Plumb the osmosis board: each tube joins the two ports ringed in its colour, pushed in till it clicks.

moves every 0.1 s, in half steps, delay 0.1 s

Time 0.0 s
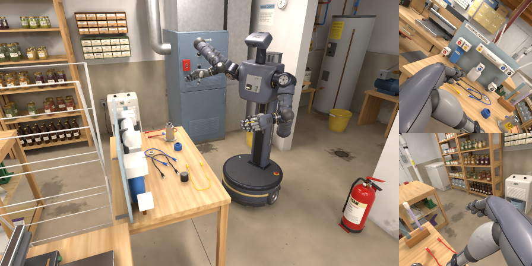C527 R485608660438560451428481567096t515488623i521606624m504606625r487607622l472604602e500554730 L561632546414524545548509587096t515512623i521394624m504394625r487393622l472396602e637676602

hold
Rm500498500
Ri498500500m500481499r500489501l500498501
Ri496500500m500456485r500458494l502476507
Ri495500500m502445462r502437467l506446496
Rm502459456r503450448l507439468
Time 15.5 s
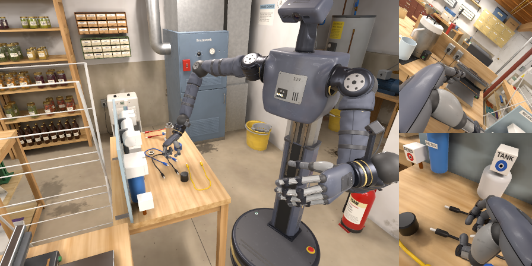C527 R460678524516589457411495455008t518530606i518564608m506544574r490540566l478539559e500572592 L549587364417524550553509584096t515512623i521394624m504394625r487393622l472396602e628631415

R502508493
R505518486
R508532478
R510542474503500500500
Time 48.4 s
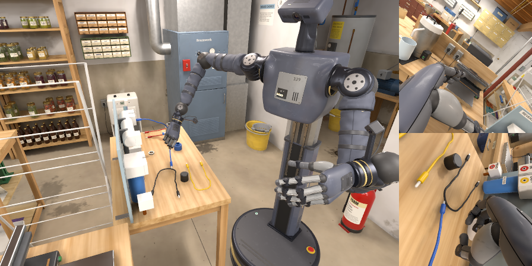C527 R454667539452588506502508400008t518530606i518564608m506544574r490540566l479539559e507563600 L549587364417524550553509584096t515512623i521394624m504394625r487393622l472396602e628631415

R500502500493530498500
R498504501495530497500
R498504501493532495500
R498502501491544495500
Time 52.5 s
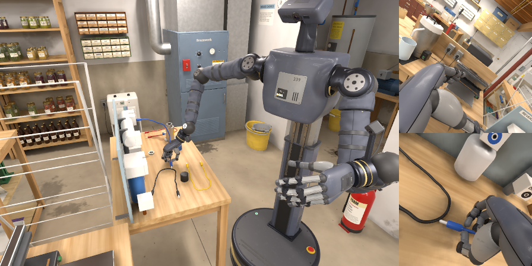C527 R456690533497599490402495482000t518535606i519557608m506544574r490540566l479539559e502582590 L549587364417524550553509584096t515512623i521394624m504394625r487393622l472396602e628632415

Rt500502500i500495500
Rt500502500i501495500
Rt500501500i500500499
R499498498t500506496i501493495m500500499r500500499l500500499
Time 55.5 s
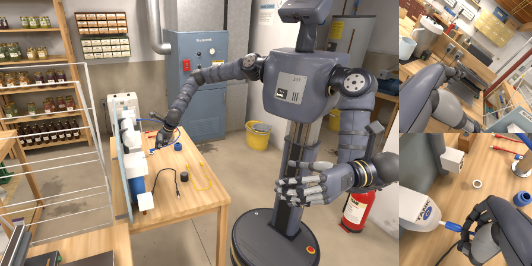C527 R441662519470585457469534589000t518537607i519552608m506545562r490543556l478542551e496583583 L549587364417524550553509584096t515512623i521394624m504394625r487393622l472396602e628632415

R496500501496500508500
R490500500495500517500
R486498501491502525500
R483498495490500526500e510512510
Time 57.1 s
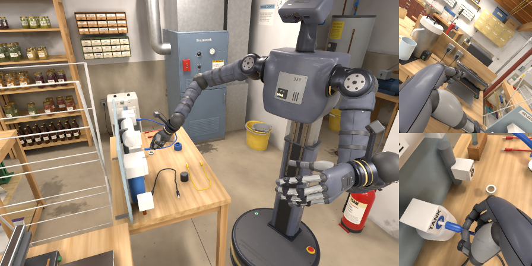C527 R434661518452573451462533586000t518538606i519552608m506545562r490543556l478542551e500589585 L550586364417524550553509584096t515512623i521394624m504394625r487393622l472396602e628632415

R500500500
R507502502
R510504503
R504506502t503519487i504482487
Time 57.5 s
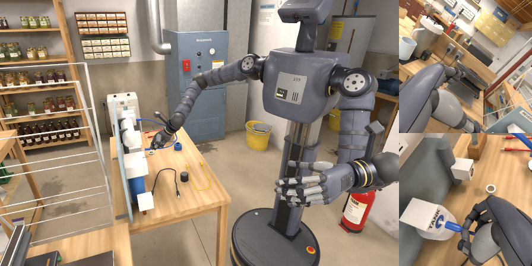C527 R435662518452572451462533586000t518538606i519552608m506545562r490543556l478542551e500588585 L549587364417524550553509584096t515512623i521394624m504394625r487393622l472396602e628632415

R497504500t502515491i503486491m500501499r500501499l500501499
R490502497t501511494i502489494
R489500496
R492500496l500499500
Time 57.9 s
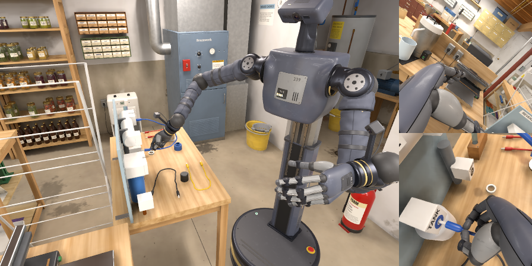C527 R433662518452573451462533586000t518537607i519552608m506546562r490543555l478543550e500589584 L549587364417524550553509584096t515512623i521394624m504394625r487393622l472396602e628632415

R495500497i502489493m500500501r500500501
R496498498t502514491i503487491
Rt502517489i503485489l501500501
Rt502519488i503483488
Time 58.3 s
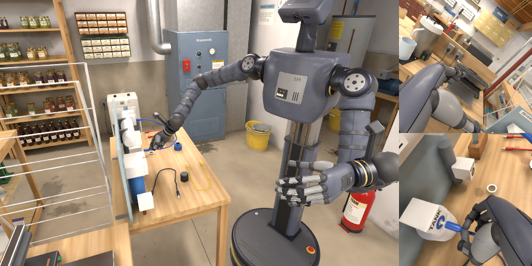C527 R433662518452573451462534586000t518537607i519552608m506546562r490543556l478542551e500589584 L549587364417524550553509584096t515512623i521394624m504394625r487393622l472396602e628632415

Rt503521486i504481486
R496498498502498496500t503523483i505479483
R496496498506498488500
R496494498508500481500
R495492497509500473500
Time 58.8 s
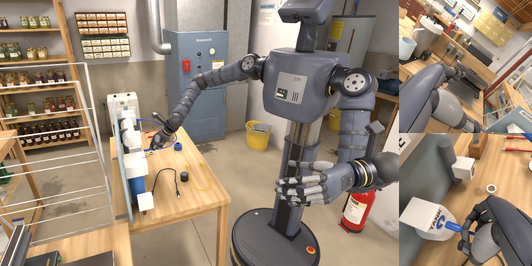C527 R433662518457577452463533587000t518538607i519552608m506546562r490543556l478542551e499589583 L549587364417524550553509584096t515512623i521394624m504394625r487393622l472396602e628632415

R491492495509498473500
R485494494507498479500
R480496490504500489500
R475498487
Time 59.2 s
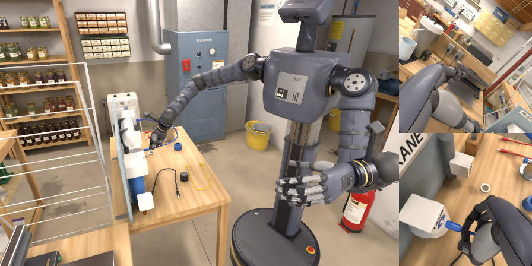C527 R432661518471585456469534588000t518538607i519552608m506546562r490543556l478542551e497590579 L550586364417524550553509584096t515512623i521394624m504394625r487393622l472396602e628632415

R470496485
R462494484
R462496484
R464494483
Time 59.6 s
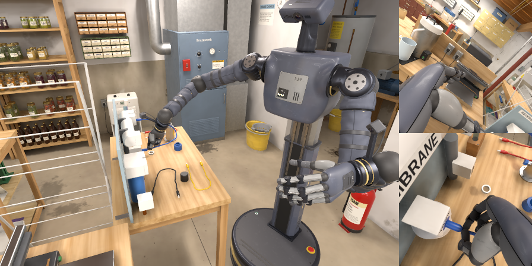C527 R431661517472586458469534589000t517538606i519552608m506546562r490543556l478542551e496591576 L550586365417523550553510584096t515512623i521394624m504394625r487393622l472396602e628632415

R464494483498500501500 L491504495
R466496483
R475496487
R485498491
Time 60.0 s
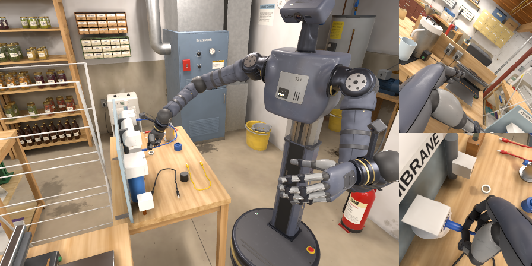C527 R431661517472586458470534589000t517538606i519552608m506546562r490543556l478542551e496591576 L551586365417523550553510584096t515512623i521394624m504394625r487393622l472396602e628631415

R495498497 L491506495
R503500500 L492504496
R507500502
R507500499 L500500500
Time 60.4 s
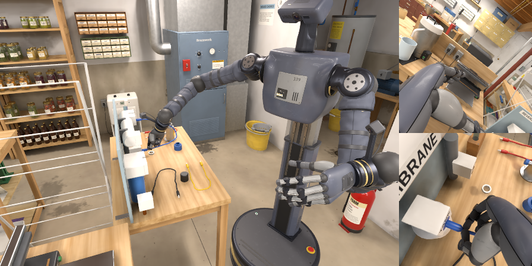C527 R431661517472586457469534589000t518538606i519552608m506546562r490543556l478542551e496590578 L549587364417524550553509584096t515512623i521394624m504394625r487393622l472396602e628631415

R506500501 L501500502
hold
R507500502
hold
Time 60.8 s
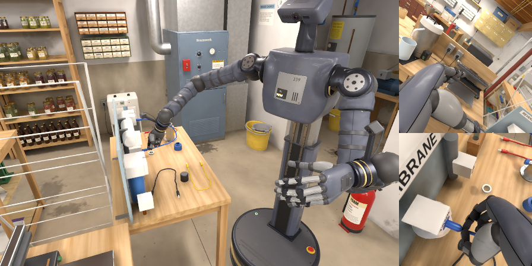C527 R431661517472586457469534589000t518538607i519552608m506546562r490543556l478542551e496590578 L549587364417524550553509584096t515512623i521394624m504394625r487393622l472396602e628632415

Rt503520485i504481485m500499501r500499500
Rt502510493i502492493m500501503r500500503l500500502
R507500502t500497499i499506499m500497507r500496506l501497505
R506502501t500492501i499511500m500499507r500498505l501497507 L504498499
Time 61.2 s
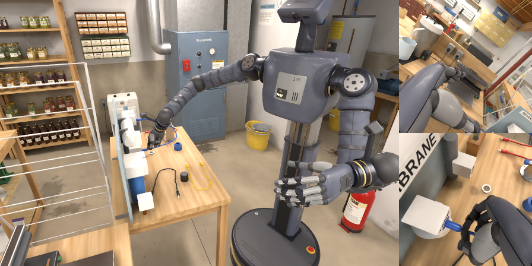C527 R431661517472586457469534589000t518538607i519553608m506546564r490543558l478542552e496590579 L549587364417524550553509584096t515512623i521394624m504394625r487393622l472396602e628632415

Rt500491501i499512500
Rt499494500m500500502r500500502l500500504
Ri500502500m500500504r500500502l500500502
R500500500t500501500i500499500r500500502
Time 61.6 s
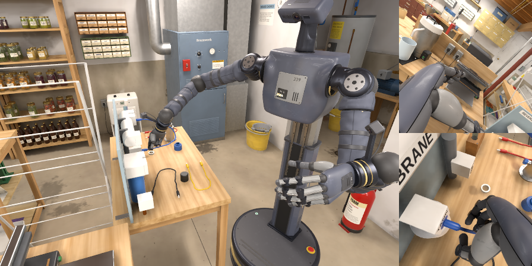C527 R432661517472586457469534589010t517529606i518565608m506544571r490540563l479539559e497590579 L549587364417524550553509584096t515512623i521394624m504394625r487393622l472396602e628631415

Rt500501500r500500502
Rr500500502
R502494503
R504490505
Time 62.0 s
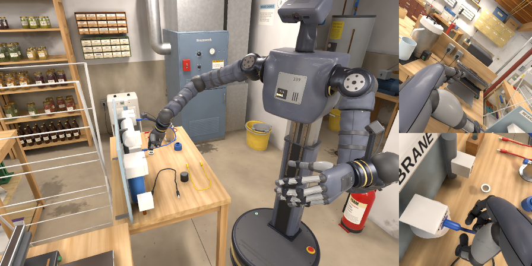C527 R432661517472586457469534589008t517530606i518564608m506544574r490540565l479539559e497590579 L549587364417524550553509584096t515512623i521394624m504394625r487393622l472396602e628631415

R505480506
R511466507
R520456497500496500500
R536454477501490502500e497476510
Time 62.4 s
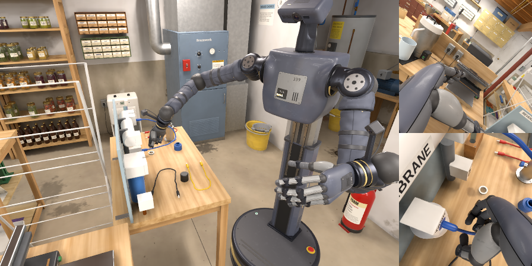C527 R434656518472586457469534589008t517531606i518564608m506544574r490540566l479539559e497586582 L549587364417524550553509584096t515512623i521394624m504394625r487393622l472396602e628631415

R546462459504480502500
R553480451508464504500
R551502448511452507500
R543522451510444510500
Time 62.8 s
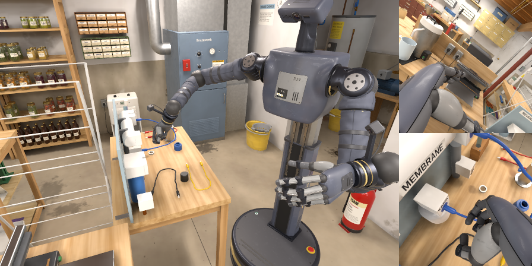C527 R444649509479587456450529582008t517531606i518564608m506544574r490540566l479539559e497585582 L549587364417524550553509584096t515512623i521394624m504394625r487393622l472396602e628631415

R538532455509438511500
R537536456510436513500
R534538456510438515500
R535538454507438515500
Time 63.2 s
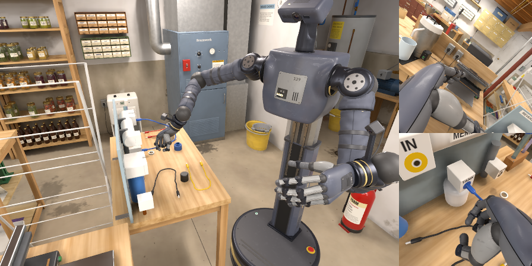C527 R453657499492590456417518552008t517531606i518564608m506544574r490540566l479539559e498588582 L549587364417524550553509584096t515512623i521394624m504394625r487393622l472396602e628631415

R535536454505438516500e501510494
R537536456506440518500e499510493
R537538456506442518500
R537544456505446516500
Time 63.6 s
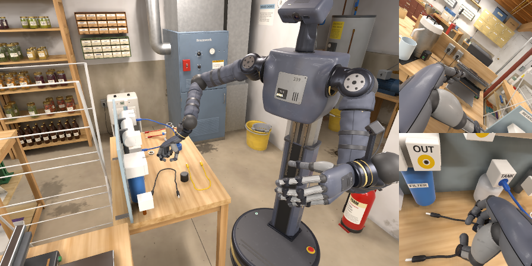C527 R461665489500591459401504510008t517531606i518564608m506544574r490540566l479539559e498591580 L549587364417524550553509584096t515512623i521394624m504394625r487393622l472396602e628631415

R532546460504456515500
R524546466503468510500
R517536474502478506500
R510524484
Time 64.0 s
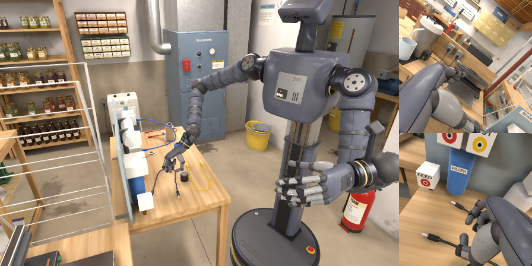C527 R467675481503593463402495479008t517531606i518564608m506544574r490540566l479539559e499597576 L549587364417524550553509584096t515512623i521394624m504394625r487393622l472396602e628631415

R505514493500496500500
R502506499 L501500502
hold
hold
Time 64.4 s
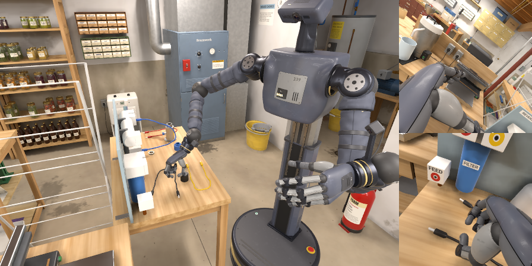C527 R468677480504593464403495476008t517531606i518564608m506544574r490540566l479539559e499598575 L549587364417524550553509584096t515512623i521394624m504394625r487393622l472396602e628631415

hold
R502506496
R504516489
R508532481500502500500
R507542477
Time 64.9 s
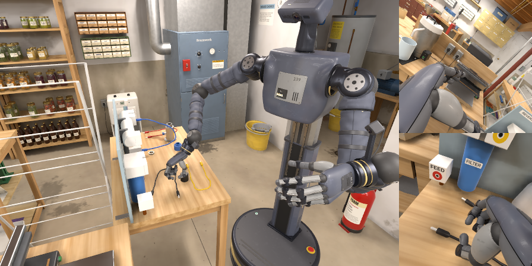C527 R469681477504593464403495476008t517531606i518564608m506544574r490540566l479539559e500602572 L549587364417524550553509584096t515512623i521394624m504394625r487393622l472396602e628631415

R507546477e507532469
R505542483498502501500e507526474
R503536490
R502528499500500500500
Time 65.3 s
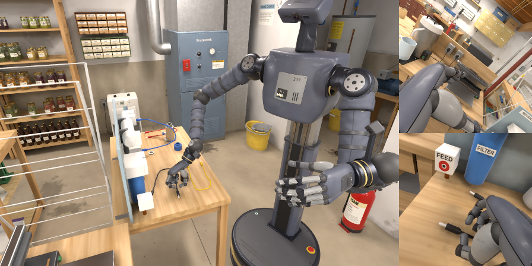C527 R470690473503593463403494477008t517531606i518564608m506544574r490540566l479539559e501608567 L549587364417524550553509584096t515512623i521394624m504394625r487393622l472396602e628631415

R500518500
R499510498
hold
hold
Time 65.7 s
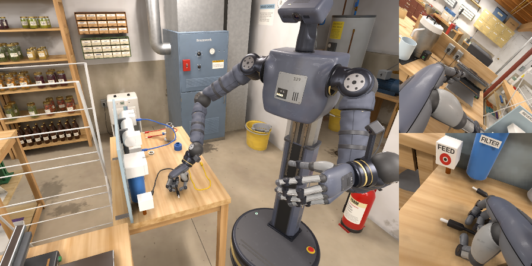C527 R470693473504593463403495477008t517531606i518564608m506544574r490540566l479539559e502609566 L549587364417524550553509584096t515512623i521394624m504394625r487393622l472396602e628631415

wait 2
Rt500503500i500496500
Rt500504500i500495500
Rt500504500i500495500
Ri501495500
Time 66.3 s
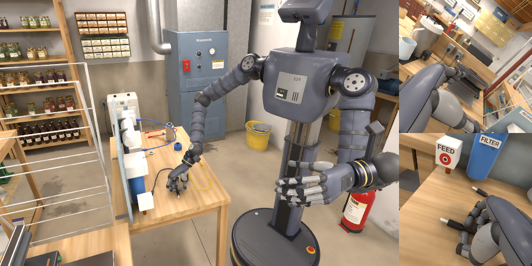C527 R470693473504593463403495477003t517534606i518559608m507544574r490540566l479539559e502609566 L549587364417524550553509584096t515512623i521394624m504394625r487393622l472396602e628631415

Rt500502500i501495500
Rt500502500i501495500
Rt500502500i500495500
Rt500498500i500499500
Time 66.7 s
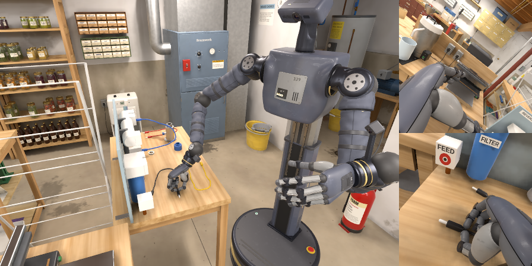C527 R470693473504593463403495477000t517536607i519554609m507544574r490540566l479539559e502609566 L549587364417524550553509584096t515512623i521394624m504394625r487393622l472396602e628631415

Rt501506497i501493496m500500499r500500499l500500499
R501498502t502513493i503488492m500500497r500500497l501500497
R501486502499500498500t502514493i503487492
R500470500496500498500t502513492i503487492m500500497r500500497l501501497
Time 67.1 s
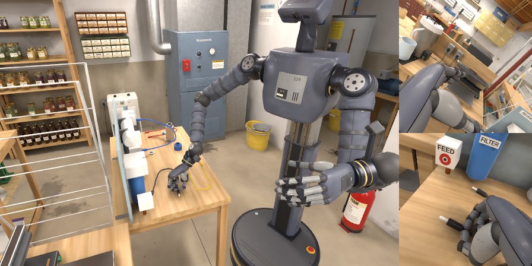C527 R470692474504593463403495477000t518537606i519552608m507544571r490540563l479539557e502609567 L549587364417524550553509584096t515512623i521394624m504394625r487393622l472396602e628631415

R498440501492502499500t502514492m500500497r500500497l501500497
R498414504488502497500m500500497l500500498
R498390507482504494500m500500497r500500497l500500498e483442546
R496376508477506493500t502516490i503485490m500500497l500500498e485434550
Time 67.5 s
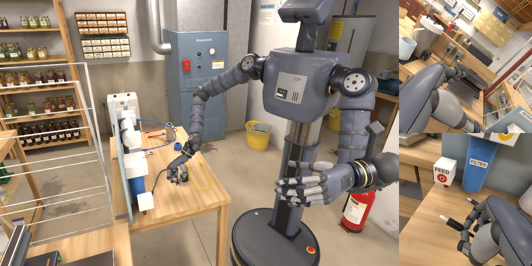C527 R469674474505589454402495480000t518537606i519552608m507544568r490540560l479539554e499600574 L549587364417524550553509584096t515512623i521394624m504394625r487393622l472396602e628632415

R496370508474508493500t502514492i503487491m500500497r500501497l500501498e492432552
R495366509471510492500t502517490i503485489m500500497l500501498e499434551
R493368511469512493500t503519488i504483487m500500497e503434549
R491370512468514492500t503521487i504482486m500501498r499501499l500501499
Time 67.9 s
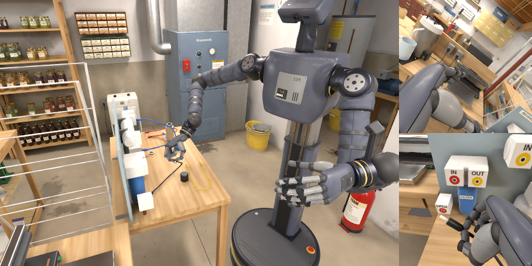C527 R468645476505577436401496488000t518537606i519552608m507544564r491541557l479540552e499585585 L549587364417524550553509584096t515512623i521394624m504394625r487393622l472396602e628632415

R489368511467518493500t503522485i505480484
R487370510467520493500t503523484r499501499l500501499
R482370506468522495500r500501499
R475368504470524498500
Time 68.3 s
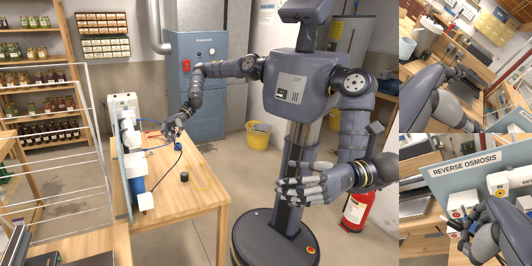C527 R465616477497559419400500504000t518538606i519552608m507545563r490542556l478542551e501573593 L549587364417524550553509584096t515512623i521394624m504394625r487393622l472396602e628632415

R468370502472528499500i505479483
R466374499474530500500r500501500
R467378500478530502500
R471386502484528502500e482502481
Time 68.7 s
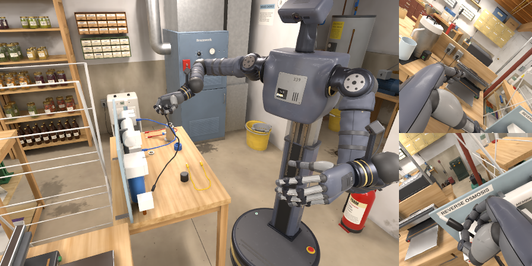C527 R457587477478543412403502525000t518538607i519552608m507545563r490543556l478542551e500571592 L549587364417524550553509584096t515512623i521394624m504394625r487393622l472396602e628632415

R481414505490522503500
R489442506494514502500
R495472504
R498492501498502501500
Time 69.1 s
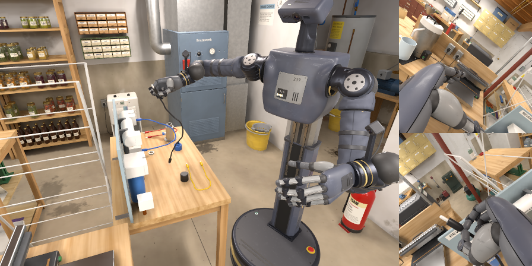C527 R454573478468538413407503536000t518538607i519552608m507545563r490543556l478542551e497571588 L549587364417524550553509584096t515512623i521394624m504394625r487393622l472396602e628632415

hold
hold
hold
R500500500
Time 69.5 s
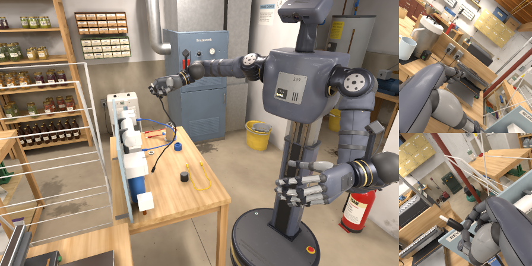C527 R454574478467537413407503536000t518538607i519552608m507545563r490543556l478542551e497571588 L549587364417524550553509584096t515512623i521394624m504394625r487393622l472396602e628632415

hold
hold
hold
hold
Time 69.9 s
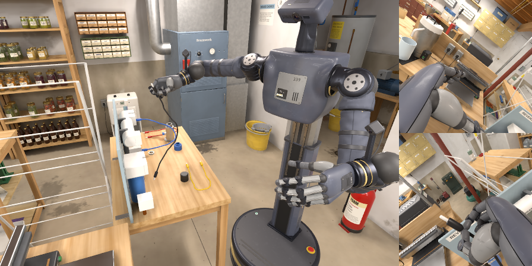C527 R454574478468537413407503536000t518538607i519552608m507545563r490543556l478542551e497571588 L549587364417524550553509584096t515512623i521394624m504394625r487393622l472396602e628632415

hold
hold
hold
hold
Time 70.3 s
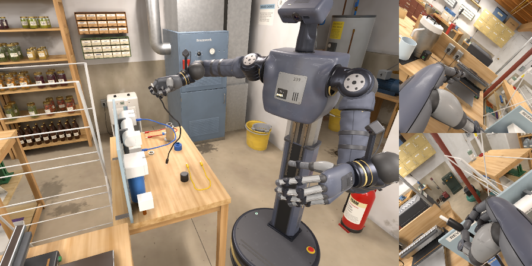C527 R454574478468537413407503536000t518538607i519552608m507545563r490543556l478542551e497571588 L549587364417524550553509584096t515512623i521394624m504394625r487393622l472396602e628632415

hold
hold
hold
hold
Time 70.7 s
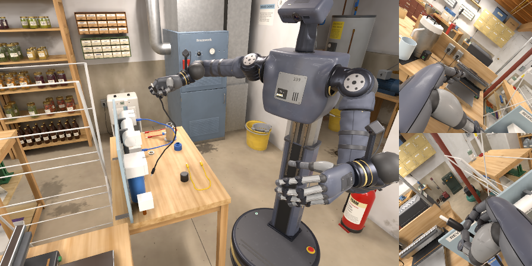C527 R454574478468537413407503536000t518538607i519552608m507545563r490543556l478542551e497571588 L549587364417524550553509584096t515512623i521394624m504394625r487393622l472396602e628632415

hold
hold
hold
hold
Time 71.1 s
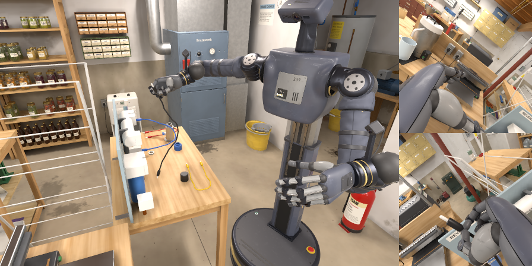C527 R454574478468537413407503536000t518538607i519552608m507545563r490543556l478542551e497571588 L549587364417524550553509584096t515512623i521394624m504394625r487393622l472396602e628632415

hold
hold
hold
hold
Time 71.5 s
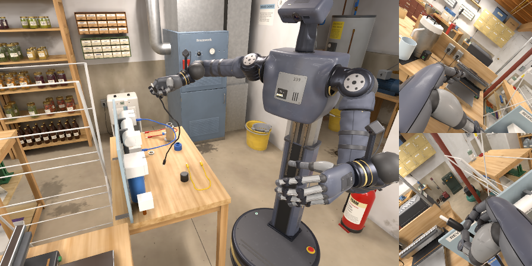C527 R454574478468537413407503536000t518538607i519552608m507545563r490543556l478542551e497571588 L549587364417524550553509584096t515512623i521394624m504394625r487393622l472396602e628632415

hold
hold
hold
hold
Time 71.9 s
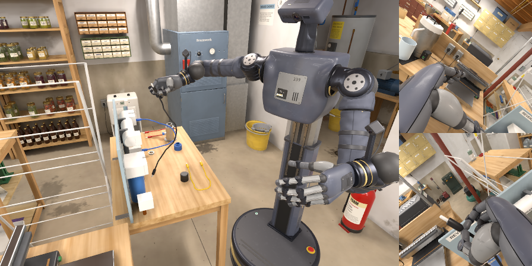C527 R454574478468537413407503536000t518538607i519552608m507545563r490543556l478542551e497571588 L549587364417524550553509584096t515512623i521394624m504394625r487393622l472396602e628632415

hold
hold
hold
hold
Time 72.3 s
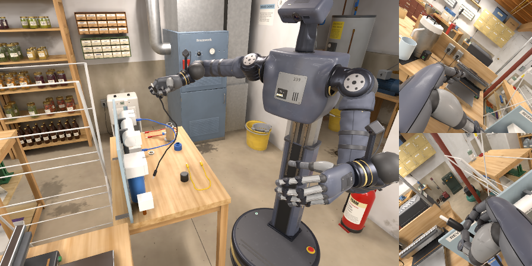C527 R454574478468537413407503536000t518538607i519552608m507545563r490543556l478542551e497571588 L549587364417524550553509584096t515512623i521394624m504394625r487393622l472396602e628632415

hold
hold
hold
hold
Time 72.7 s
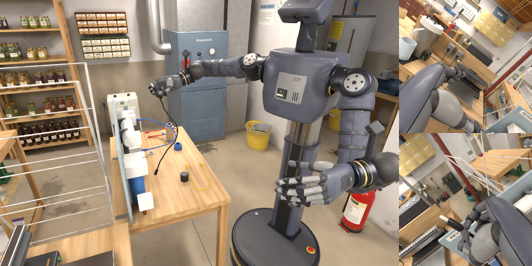C527 R454574478468537413407503536000t518538607i519552608m507545563r490543556l478542551e497571588 L549587364417524550553509584096t515512623i521394624m504394625r487393622l472396602e628632415

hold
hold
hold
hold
